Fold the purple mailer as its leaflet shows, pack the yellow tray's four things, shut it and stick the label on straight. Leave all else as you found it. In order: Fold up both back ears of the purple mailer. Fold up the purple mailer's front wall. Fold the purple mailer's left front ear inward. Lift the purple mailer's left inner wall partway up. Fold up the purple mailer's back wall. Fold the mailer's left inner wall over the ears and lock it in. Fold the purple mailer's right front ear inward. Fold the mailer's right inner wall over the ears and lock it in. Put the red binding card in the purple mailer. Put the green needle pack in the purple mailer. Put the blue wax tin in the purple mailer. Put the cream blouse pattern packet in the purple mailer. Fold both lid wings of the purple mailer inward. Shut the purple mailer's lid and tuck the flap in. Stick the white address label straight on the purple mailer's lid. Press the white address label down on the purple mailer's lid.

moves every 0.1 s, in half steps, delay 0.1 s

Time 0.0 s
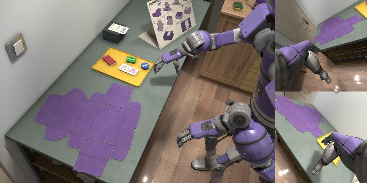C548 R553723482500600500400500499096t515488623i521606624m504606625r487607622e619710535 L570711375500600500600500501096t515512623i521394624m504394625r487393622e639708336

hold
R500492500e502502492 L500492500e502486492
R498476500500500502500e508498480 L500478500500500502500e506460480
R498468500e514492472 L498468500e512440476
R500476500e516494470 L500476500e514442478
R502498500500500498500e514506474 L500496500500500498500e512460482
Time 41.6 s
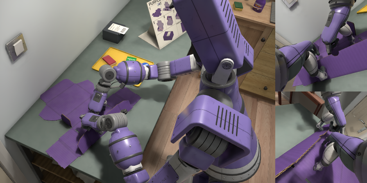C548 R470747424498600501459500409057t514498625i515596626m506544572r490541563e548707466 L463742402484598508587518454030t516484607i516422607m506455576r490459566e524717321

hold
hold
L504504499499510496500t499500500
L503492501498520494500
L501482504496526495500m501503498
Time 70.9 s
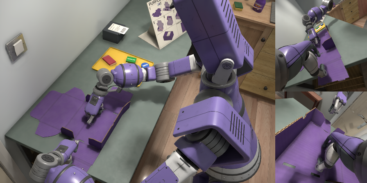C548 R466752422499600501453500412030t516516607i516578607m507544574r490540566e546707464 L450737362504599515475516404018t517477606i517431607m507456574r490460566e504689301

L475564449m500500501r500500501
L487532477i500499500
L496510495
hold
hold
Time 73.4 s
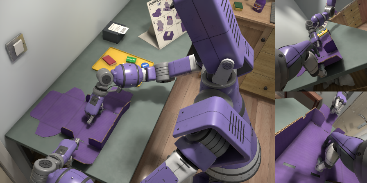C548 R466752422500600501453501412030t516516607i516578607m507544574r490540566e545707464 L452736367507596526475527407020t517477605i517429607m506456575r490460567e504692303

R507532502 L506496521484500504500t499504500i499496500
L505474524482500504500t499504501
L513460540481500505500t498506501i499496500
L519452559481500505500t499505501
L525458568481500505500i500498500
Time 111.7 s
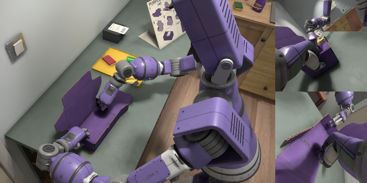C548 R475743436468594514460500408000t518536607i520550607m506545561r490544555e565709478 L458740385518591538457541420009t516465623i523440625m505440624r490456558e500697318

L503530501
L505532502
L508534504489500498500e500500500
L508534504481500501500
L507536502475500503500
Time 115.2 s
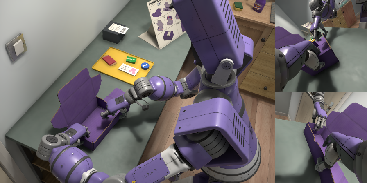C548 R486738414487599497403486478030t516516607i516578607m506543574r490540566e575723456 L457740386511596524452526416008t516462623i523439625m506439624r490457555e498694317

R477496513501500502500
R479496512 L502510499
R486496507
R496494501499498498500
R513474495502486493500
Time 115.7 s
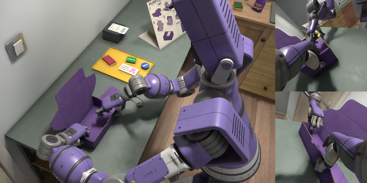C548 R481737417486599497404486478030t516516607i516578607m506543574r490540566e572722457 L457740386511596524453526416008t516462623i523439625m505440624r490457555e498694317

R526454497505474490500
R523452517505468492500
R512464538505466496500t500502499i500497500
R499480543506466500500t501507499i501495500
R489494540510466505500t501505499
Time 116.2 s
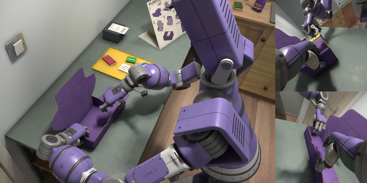C548 R486728420492600498410492457029t516516607i516577607m506543574r490540566e567718466 L457740386511596524453526416008t516462623i523439625m505440624r490457555e498693317

R480504533514468508500t501504500i501495500
R477508530516470509500t500502500i500495500 Li498514494m500510495
R475512526516470509500
R475514526517470511500t500501500
R475512526515472512500t500502500i500500501
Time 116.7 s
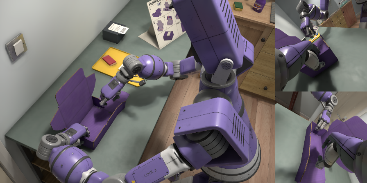C548 R480729430483598509430494429018t517523606i517569607m506543574r490540566e564710476 L457740386511596524453526416008t516462623i523439625m506440624r490457555e498694317

R475512526517472511500t500502499i500496499m500500499
R475514524517470511500t500501500i500499500m499500500
R477514523516472509500t500502500i500497499m500500499
R485508516508484505500t501501501i500501501m500500501
R493502505503494503500i500501500
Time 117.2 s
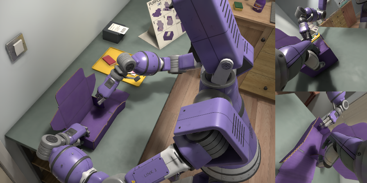C548 R474732437471594517450500413015t517525606i517566607m506543574r490540566e562706480 L457740386511596524453526416008t516462623i523439625m506440624r490457555e498694317

hold
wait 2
R500502500
R502502499
R504502499
R502502499
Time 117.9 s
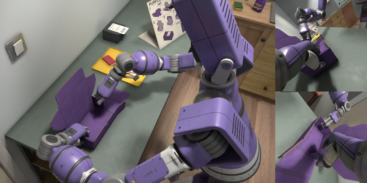C548 R474732437470594517451500413015t518526607i517568607m506543575r490540566e562706480 L457740386511596524453526416008t516462623i523439625m506440624r490457555e498694317

hold
hold
R477524506500492500500t500501499i500499500e487502488
R457546511500484500500t500503499i500498500
R467544510500488500500m500500499
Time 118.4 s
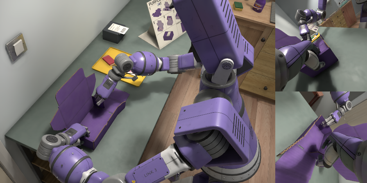C548 R471735438469594516455500411014t518527606i517567607m506543575r490540566e561706479 L457740386511597524453526416008t516462623i523439625m506440624r490457555e498693317

R489528504t500506498i501494498m500500497r500500498 Lt501475488m500510496
R498514501500500500500t499500500i500499500m500500499r500500501
Rt500504499i501495498m500500499r500500499
Rt500498501i500502501m500500502r500500501
Rt500500501i500499501
Rt500497501i500497502
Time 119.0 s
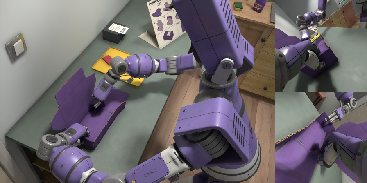C548 R468741439469594514458500409007t517531605i518563606m506543573r490540565e559707477 L457740386511596524453526416008t516462623i523439625m506440624r490457555e498693317

hold
Ri500495500
Ri500494499
Ri501495500
Ri501495500
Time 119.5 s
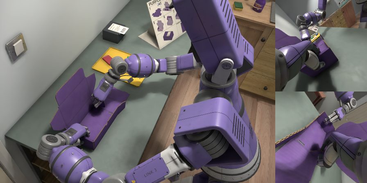C548 R468741439469594514458500409008t517528606i518558608m506543574r490540566e559707477 L457740386511596524453526416008t516462623i523439625m506440624r490457555e498693317

Ri501495500
Rt500503500i500498499
Rt501509497i501494496m500500498r500500498
Rt500504500i500499500m500501500r500500501
Rt500503501i500499501r500500501
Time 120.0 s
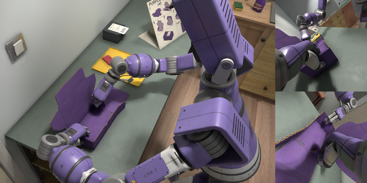C548 R468741439469594514458500409000t518533605i520550606m506543574r490540565e559707477 L457740386511596524453526416008t516462623i523439625m506440624r490457555e498693317

Rt500505498i500497499m500500499r500501500
Rt501511494i502491493m500500497r500500497
R500502500t502516490i503487489r500500497
R508514497t502514491i503487490m500500497r500500497
R513526495t502517491i503485490m500500497r500500497
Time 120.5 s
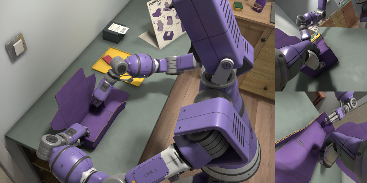C548 R468741439469594514458500409000t518535605i520550606m506545573r490540564e559707477 L457740386511596524453526416008t516462623i523439625m506440624r490457555e498693317

R513528495m500500497
R508526497m500500497r500500497
hold
Ri503485489m500500497r500501497
R504522500
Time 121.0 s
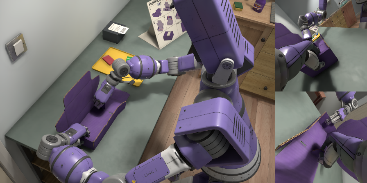C548 R470742438468594515458499409000t517535605i520550606m506547570r490541559e561708477 L457740386511596524453526416008t516462623i523439625m506440624r490457555e498693317

hold
Rm500500497r500501498 L500508500499500496500
L497504497507494491500
L493502494517486487500
L493506494519488487500i499513496
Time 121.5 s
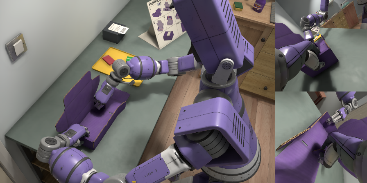C548 R470744438468594515458500409000t516535606i520549606m506549567r490542556e561708477 L457740385514594530458533416007t516462623i523440624m506440624r490457557e499695317

L496512495517494489500
L499518498512498491500
L501522502506500493500
L503524503m499512494
L504524505t503477489i497514494m499513493r500500499
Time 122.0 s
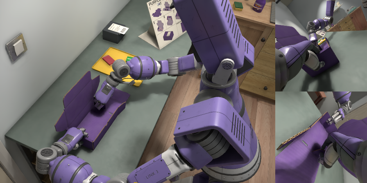C548 R470744437468594515458500409000t516535606i520549606m506549567r490542556e561708477 L456740385517589542461545419007t516461622i524439625m506439625r490457557e500696318

L505524507489500500500
L505526509482500502500
L507528506476500505500
L506530504472500506500
L506532504470502507500
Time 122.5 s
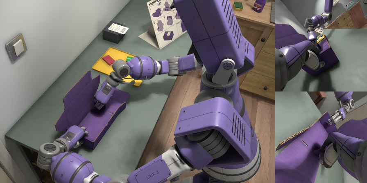C548 R470744437468594515458500409000t516535606i520549606m506549567r490542556e561708477 L456740386512594533460535415007t516461622i523439625m506438625r490458555e500696317

L506532504472502506500
Rt503518489i503485490r500501500 L506534504479502501500
hold
hold
L504536500490502497500
hold
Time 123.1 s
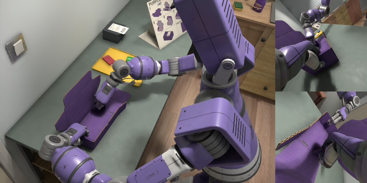C548 R471744437469594515458500409000t517535606i520549607m506549567r490543556e561708477 L456740386507597523459524412007t517460622i523439625m506438625r490458553e499694315

hold
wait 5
L504532500
L504520499495502493500
L502508495501502491500
L502504493510502488500
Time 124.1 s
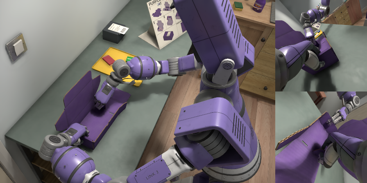C548 R470744437469594515458500409000t517535606i520549607m506549567r490543556e561708477 L456740386509597525459526412007t516460622i523439625m506438625r490458553e499695315

L500502494517502487500
L499508496517502489500
L499514498514502491500t503477489i498515495m499513494
L502518499510500492500
L503524501504500494500
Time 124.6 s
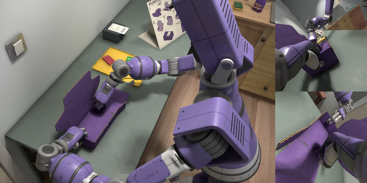C548 R470744438469594515458500409000t517535606i520549607m506549567r490543556e561708477 L456740385517591538461541418004t516459621i523440625m506440624r490457556e500696318

L503526503
L504528505
L505530507492500501500e500500500
L505530509484500504500
L507532506479500506500
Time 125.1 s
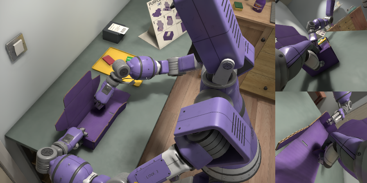C548 R470744438469594515458500409000t517535606i520549607m506549567r490543556e561708477 L456740385516591538461541418004t516458621i523440625m505439625r490457556e500695317

L507534506475500507500
L507534508472500506500
L507536506472502506500
L506536504479502501500
L506538504
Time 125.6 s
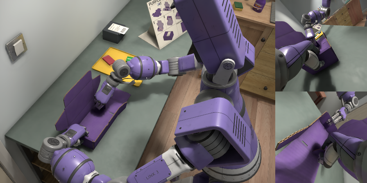C548 R470744438469594515458500409000t517535606i520549607m506549567r490543556e561708477 L456740386507597523459524412003t516458621i523440625m505439625r490458553e499693315

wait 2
R498508501t502509495i502492494
Rt499500500i500499500m500500501
R498506501t500499500i500501500m500500501
R498500501m499500500
R502476499t500499500i500501500m500500499
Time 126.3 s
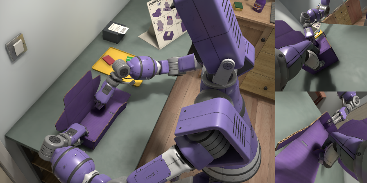C548 R471744437469594515458500409000t516534606i519550608m506549568r490543556e561708477 L456740386507597523459524412003t516458621i523440625m505439625r490458553e499693315

R504454499t500498500i500501501m500500499
R501464497t500492500i499510501m500499501r500499502
R497488499t500488501i498517500m500497504r500498506
R496500501t500489501i498518499m500498503r500497507
Ri498511499m500497504r500498506
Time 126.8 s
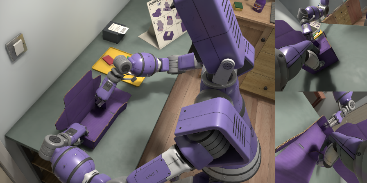C548 R472737437469594515458500409016t516524607i518563608m506547570r490541560e561707478 L456740386507597523459524412003t516458621i523440625m505439625r490458553e499693315

Rt500499499m500498503r500499504
Rt500503499m500498503r500500503
R494504502m500499502
R492504503
hold
